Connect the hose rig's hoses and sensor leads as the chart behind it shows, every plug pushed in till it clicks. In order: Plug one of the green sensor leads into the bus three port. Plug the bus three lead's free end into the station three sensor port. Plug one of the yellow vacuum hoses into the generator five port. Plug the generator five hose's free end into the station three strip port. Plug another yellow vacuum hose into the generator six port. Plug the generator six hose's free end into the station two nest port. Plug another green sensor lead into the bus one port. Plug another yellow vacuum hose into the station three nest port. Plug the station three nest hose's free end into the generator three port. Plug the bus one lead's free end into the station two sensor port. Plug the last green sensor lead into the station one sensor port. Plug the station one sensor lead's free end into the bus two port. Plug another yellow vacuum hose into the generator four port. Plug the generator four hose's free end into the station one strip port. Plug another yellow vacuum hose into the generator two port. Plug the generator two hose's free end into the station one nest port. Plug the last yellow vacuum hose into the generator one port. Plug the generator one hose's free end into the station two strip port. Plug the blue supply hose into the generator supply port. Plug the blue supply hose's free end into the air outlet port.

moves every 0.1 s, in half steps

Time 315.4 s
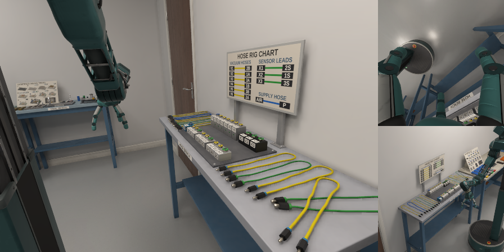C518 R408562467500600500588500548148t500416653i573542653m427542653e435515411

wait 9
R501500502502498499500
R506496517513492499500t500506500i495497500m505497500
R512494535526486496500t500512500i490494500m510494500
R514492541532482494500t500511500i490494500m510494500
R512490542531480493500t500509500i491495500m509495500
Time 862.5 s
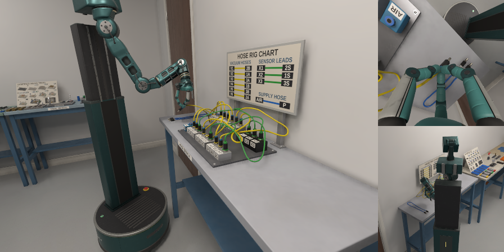C518 R488557539484599498450494586003t500490651i507504649m490506651e429526545

R516424446483506473500
R517420437486512473500
R519424429490518476500
R521434421496522479500
R525452411503526482500
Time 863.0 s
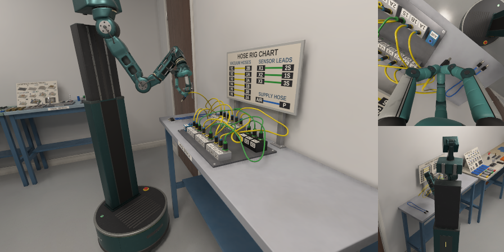C518 R493537521507599488462514592003t500490651i507504649m490506651e432525541

R526468406508526483500
R523482408507522481500
R520492415501516476500
R518496423495508470500
R516498427490504466500
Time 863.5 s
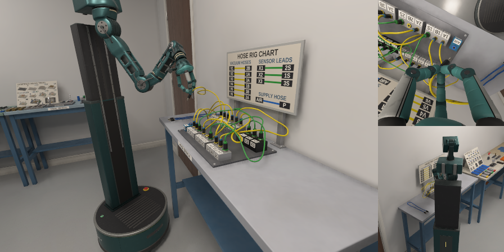C518 R500532498525596489481516597003t500490651i507504649m490506651e434523531

R516500427488504462500
R519500425487504464500
R520500419488502465500
R521500416489502467500
R519500420490502469500
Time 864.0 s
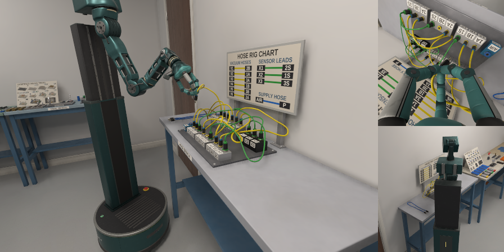C518 R506532477553582479491530595003t500490651i507504649m490505651e424527526

R519500425490502473500
R518500430493502481500
R518498435495502489500
R516498443
R514498454
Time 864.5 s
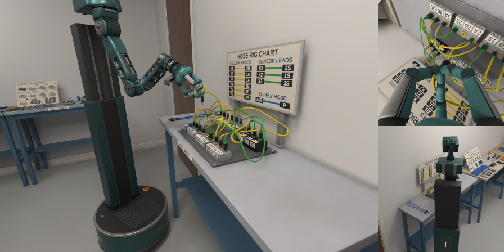C518 R511531458564572474497536593003t500490651i507504649m491505651e423526520

R507500474499500498500
R502500492
hold
R498498501
hold
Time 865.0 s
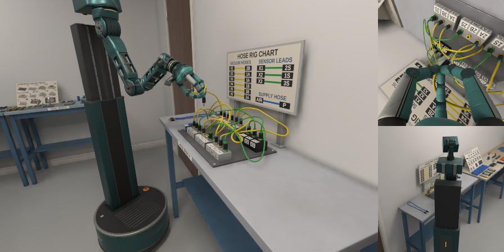C518 R511531455564572474498536593003t500490651i507504649m491505651e424526518

hold
R496522500501500497500
R491546501500500496500
R490566499499498494500
R494574499
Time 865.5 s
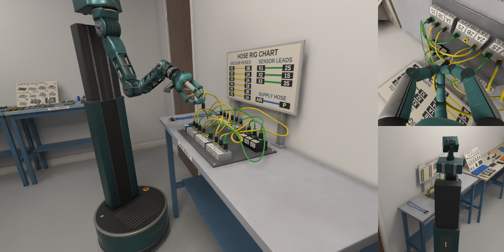C518 R510539455567570474498537593003t500490651i507504649m491505651e420528521

R497580499501500497500
R502580499
R506572499
R513556499
R515540498
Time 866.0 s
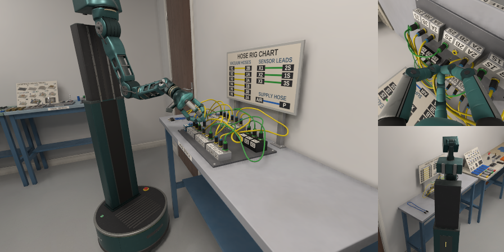C518 R511559454567569474498536593003t500490651i507504649m491505651e418529522

R513528499
R509514499
hold
hold
hold
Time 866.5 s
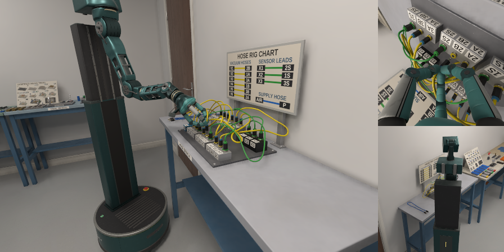C518 R514562454567569474498536593003t500490651i507504649m491505651e419528521

hold
R498506501499498498500
R498514501501498497500
R498514501
R500508500
